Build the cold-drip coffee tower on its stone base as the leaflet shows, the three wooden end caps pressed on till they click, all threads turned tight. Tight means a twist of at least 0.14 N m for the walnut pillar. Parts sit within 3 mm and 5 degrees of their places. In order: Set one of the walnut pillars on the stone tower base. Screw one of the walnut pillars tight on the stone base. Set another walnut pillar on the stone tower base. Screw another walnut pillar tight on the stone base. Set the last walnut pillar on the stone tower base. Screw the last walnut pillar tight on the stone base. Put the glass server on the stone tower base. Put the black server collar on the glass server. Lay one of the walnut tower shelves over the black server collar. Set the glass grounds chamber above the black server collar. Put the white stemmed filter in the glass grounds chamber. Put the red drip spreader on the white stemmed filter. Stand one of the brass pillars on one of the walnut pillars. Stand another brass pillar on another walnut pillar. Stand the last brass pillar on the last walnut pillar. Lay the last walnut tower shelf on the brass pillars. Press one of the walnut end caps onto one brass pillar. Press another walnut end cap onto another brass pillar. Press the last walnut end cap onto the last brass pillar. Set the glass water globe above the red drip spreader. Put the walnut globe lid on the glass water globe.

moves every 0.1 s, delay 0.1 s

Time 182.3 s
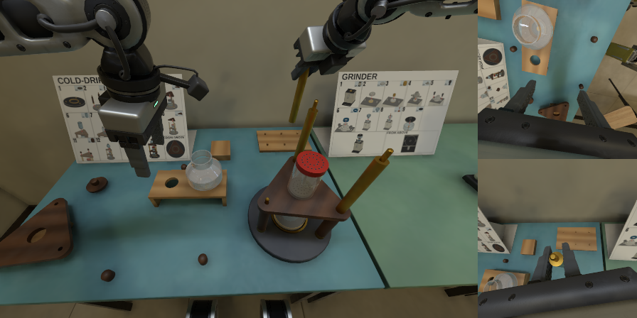C546 R538539358480574564595500530018e604491278 L462558309483598500500500400074e403507288 E500546

R470490440499474500500e519502480
R470497438499467500500e522513484
R471503436500460500500e522520488
R473508435500455501500e520524492
R474511435499454501500
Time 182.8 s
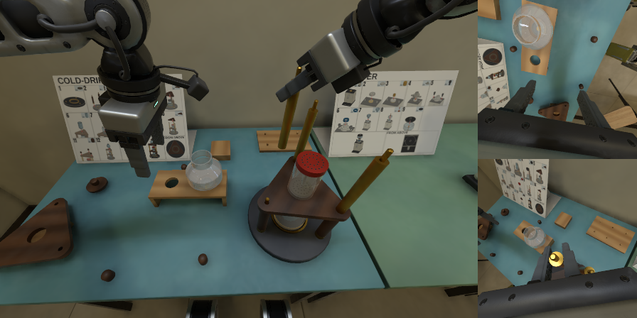C546 R523537325449574543563499577018e614494268 L462559309483598500500500400074e403507288 E500546

R477513439499457500500
R481515447500462500500
R488517466499475501500
R494518484499488501500
R498512494
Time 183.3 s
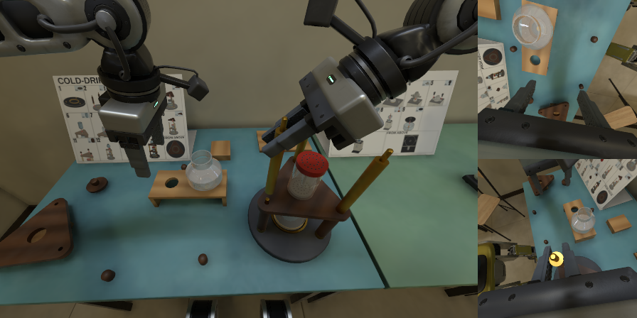C546 R513545300433574504506500600018e617504271 L462559309483598500500500400074e403507288 E500546

hold
hold
hold
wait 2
R500506500
R500513500
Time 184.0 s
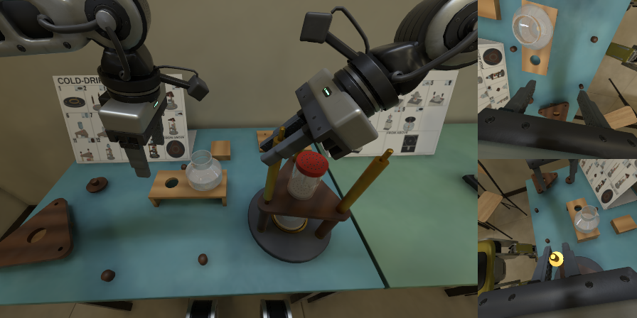C546 R513547299433574503504500600018e617506272 L462559309483598500500500400074e403507288 E500546

R500515500
R500513500
R500508500
R500503500
hold
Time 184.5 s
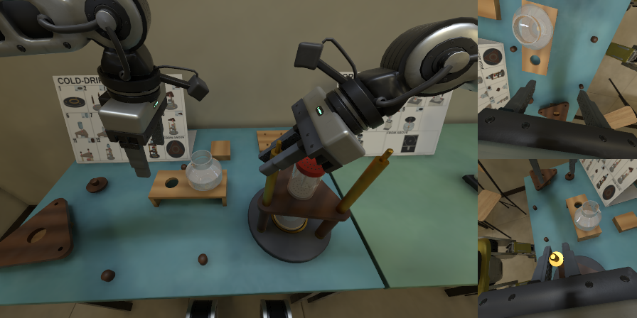C546 R513553299433574503504500600018e617508273 L462559309483598500500500400074e403507288 E500546

hold
R500501500500500500520
hold
hold
hold
R500495500 L497501499500499500495
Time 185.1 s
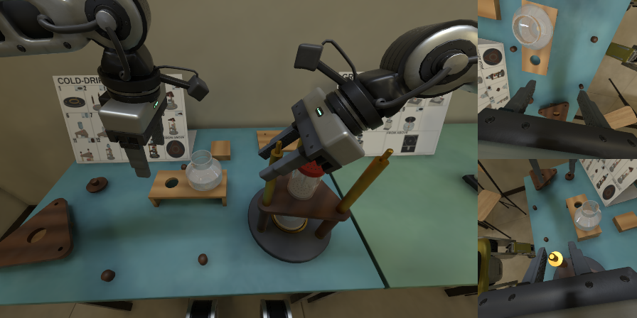C546 R513553299433574503504500600038e617508273 L462559309483598500500500400074e403507288 E500546

R500486500e499491497 L491502498500499499500
R500478500 L479507494500499498500
R499475500 L464514489500499498500
R499474500 L453521486500499499500
R500472500 L448525485500499499500
